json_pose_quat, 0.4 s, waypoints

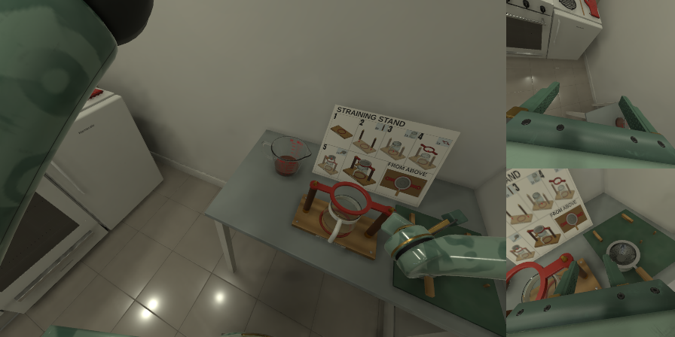R 406 -373 195, 58 -53 -62, -69 -73 -3, 45. L 310 456 572, 68 27 -68, 64 -67 37, 110. Base. Head 6 47. Camera 123 8 684, 68 7 -73, 10 -100 0
{"right": {"position": [0.406, -0.373, 0.195], "rotation": [0.150, 0.835, -0.338, 0.408], "gripper": 0.045}, "left": {"position": [0.310, 0.456, 0.572], "rotation": [0.030, 0.821, 0.404, 0.402], "gripper": 0.110}, "base": [0.000, 0.000, 0.000], "head": [0.100, 0.820]}

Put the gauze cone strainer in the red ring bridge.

{"right": {"position": [0.299, -0.463, 0.104], "rotation": [0.101, 0.858, -0.161, 0.478]}, "left": {"position": [0.309, 0.456, 0.572]}}
